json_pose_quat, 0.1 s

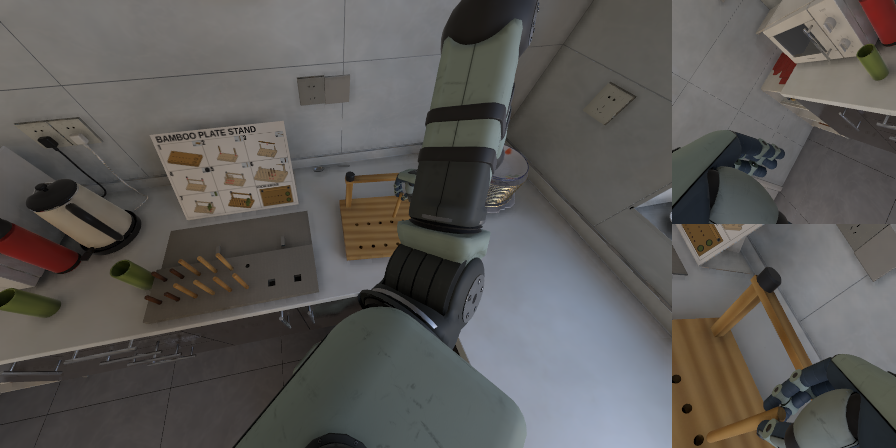R 252 -525 975, -1 0 -100, 93 -38 -1, 4, tips 13 31 105, 20 49 105, 6 47 105, -8 36 48. L 410 454 1155, 1 0 -100, -82 -58 -1, 81, tips 13 10 103, 18 -89 104, 3 -89 105, -11 -90 102. Base. Head -48 56. Camera 100 -55 1501, 37 -41 -83, -74 -67 0
{"right": {"position": [0.252, -0.525, 0.975], "rotation": [0.001, -0.830, -0.558, 0.002], "gripper": 0.004, "thumb": [0.013, 0.031, 0.105], "index": [0.020, 0.049, 0.105], "middle": [0.006, 0.047, 0.105], "ring": [-0.008, 0.036, 0.048]}, "left": {"position": [0.410, 0.454, 1.155], "rotation": [0.003, -0.888, 0.459, -0.002], "gripper": 0.081, "thumb": [0.013, 0.010, 0.103], "index": [0.018, -0.089, 0.104], "middle": [0.003, -0.089, 0.105], "ring": [-0.011, -0.090, 0.102]}, "base": [0.000, 0.000, 0.000], "head": [-0.837, 0.986]}

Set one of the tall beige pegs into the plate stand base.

{"right": {"position": [0.253, -0.524, 0.974], "rotation": [0.002, -0.832, -0.555, 0.002], "gripper": 0.000, "thumb": [0.014, 0.038, 0.103], "index": [0.019, 0.044, 0.103], "middle": [0.006, 0.044, 0.104]}, "left": {"position": [0.411, 0.454, 1.155]}, "head": [-0.835, 0.986]}
